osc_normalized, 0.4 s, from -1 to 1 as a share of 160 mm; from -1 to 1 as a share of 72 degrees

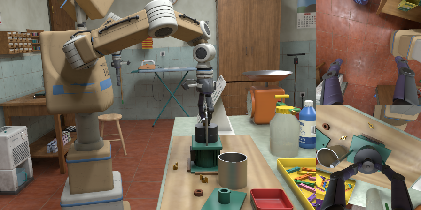R 446 -287 195, 0 -1 -100, -7 100 -1, 29, tips 0 -23 146, 0 22 146. L 166 714 231, 0 0 -100, 0 -100 0, 126, tips 0 75 146, 0 -74 147. Base. Camera 118 -1365 470, 14 97 -19, 99 -15 -5

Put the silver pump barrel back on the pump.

[0.002, 0.002, 0.028, -0.001, -0.001, -0.004, 0.50, 0.000, -0.012, 0.000, 0.000, 0.003, 0.005, 0.000, 0.000, 0.000, 0.000, 0.000, 0.000, -1.00, 0.000, 0.000, 0.000, 0.000, 0.000, 0.000, 0.000, 0.000, 0.000]
